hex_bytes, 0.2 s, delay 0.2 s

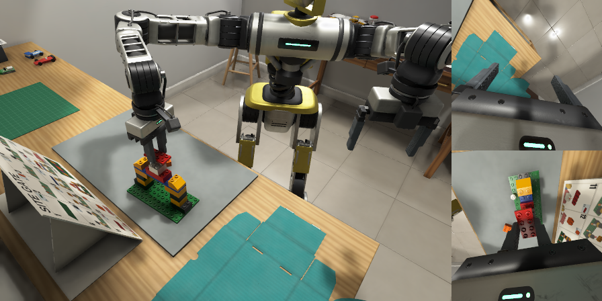R -157 488 540, 0 100 1, -51 1 -86, 31. L 333 375 453, 0 100 0, 99 0 -13, 110. Base. Camera 661, 2 66 75, 100 -3 0

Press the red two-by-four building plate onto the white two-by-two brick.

7FC80680B8057FD811CF9800800800800800800000800800800
